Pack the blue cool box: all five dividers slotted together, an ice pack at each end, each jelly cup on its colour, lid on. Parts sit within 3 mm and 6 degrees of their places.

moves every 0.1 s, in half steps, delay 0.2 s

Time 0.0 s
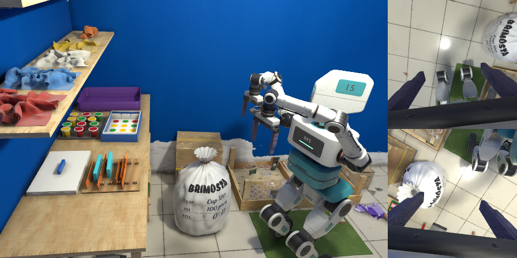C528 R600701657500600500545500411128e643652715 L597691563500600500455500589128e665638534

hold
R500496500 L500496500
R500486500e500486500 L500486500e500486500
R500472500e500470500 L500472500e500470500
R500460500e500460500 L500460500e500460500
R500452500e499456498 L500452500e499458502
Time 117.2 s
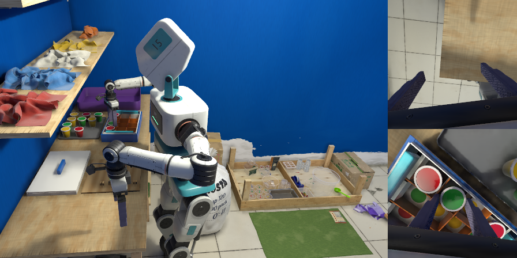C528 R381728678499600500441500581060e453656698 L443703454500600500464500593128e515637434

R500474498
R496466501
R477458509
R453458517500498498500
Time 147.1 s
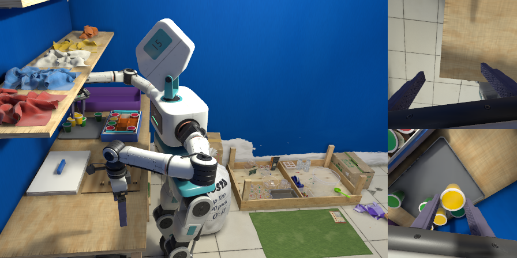C528 R338708661483598513436499423056e418647683 L443703454500600500464500593128e515637434

R603500528500494498500
R605500528500494498500
R605500528500494498500
R603502528500494498500
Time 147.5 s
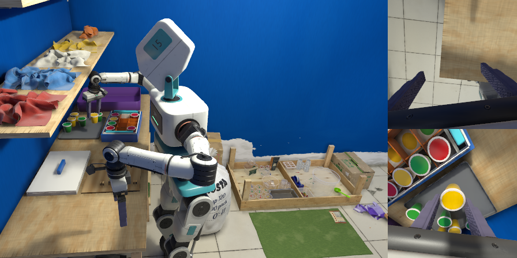C528 R361708667482598513439499420056e438654694 L443703454500600500464500593128e515637434

R603502528500494498500e597538519
R604500526500494498500
R604502526499494496500
R605504528501494496500e613502501
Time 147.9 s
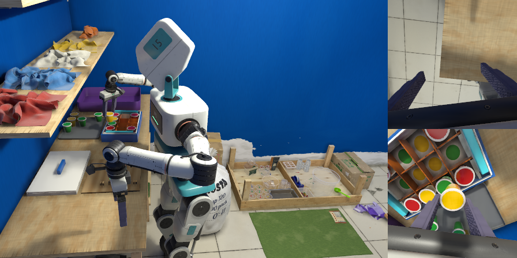C528 R383708672481598512443499418056e459662699 L443703454500600500464500593128e515636434

R605502528500494498500e623488491
R598502527500494498500e616504480
R574514520
R548526512500498498500
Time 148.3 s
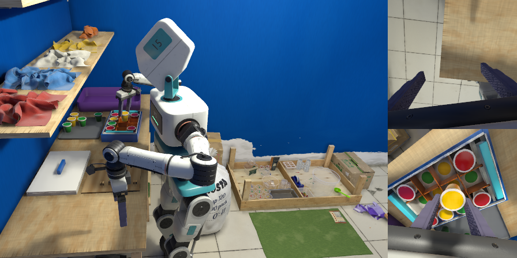C528 R405708678481598511447499415056e485663696 L443703454500600500464500593128e515636434

R522520505
hold
hold
hold
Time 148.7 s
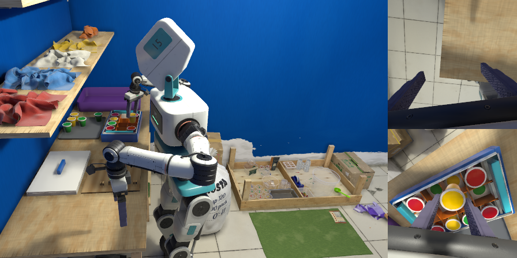C528 R412712680482598510448499415056e494664693 L443703454500600500464500593128e515636434

R500516502
R500532502502498500500
R498544500e505506497
R498548500e507510496
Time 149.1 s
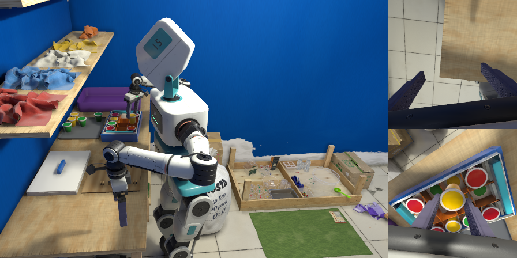C528 R412715680482598511448500414056e494664693 L443703454500600500464500593128e515636434

R500544500e509506496
R502536500e505504497
R500528500
R500520500500500500504
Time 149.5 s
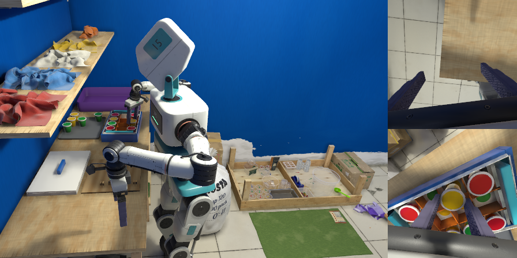C528 R412725680482598511449500414056e496666692 L443703454500600500464500593128e515636434

R500510500
hold
hold
hold
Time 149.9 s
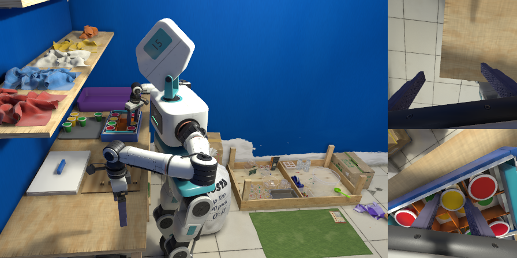C528 R411728680482598511449500414060e496666692 L443703454500600500464500593128e515636434

hold
R500492500
R500482500
R500474500
R496466501500502500500e493498504
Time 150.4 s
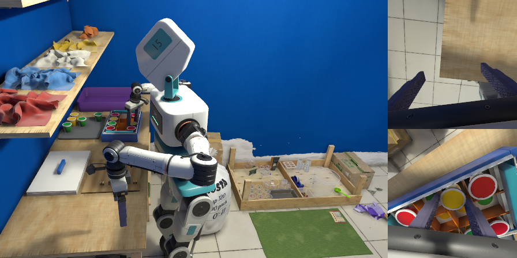C528 R412726680482598511449500414060e496665692 L443703454500600500464500593128e515636434

R472458512498506498500e458498514
R445458527497512497500e428490524
R420474538496518493500e406484529
R408490545494522493510e397480523
